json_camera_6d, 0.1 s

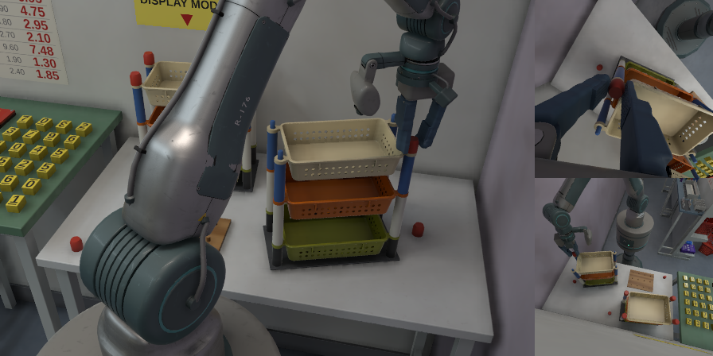R 254 -63 1046, 0 80 60, -97 14 -18, 23. Base. Camera 849, 1 -81 -59
{"arm": {"position": [0.254, -0.063, 1.046], "rotation": [0.226, 0.581, -0.782, -0.974, 0.138, -0.179], "gripper": 0.023}, "base": [0.000, 0.000, 0.000]}

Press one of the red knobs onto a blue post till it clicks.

{"arm": {"position": [0.255, -0.063, 1.047], "rotation": [0.226, 0.574, -0.787, -0.974, 0.124, -0.190], "gripper": 0.037}, "base": [0.000, 0.000, 0.000]}
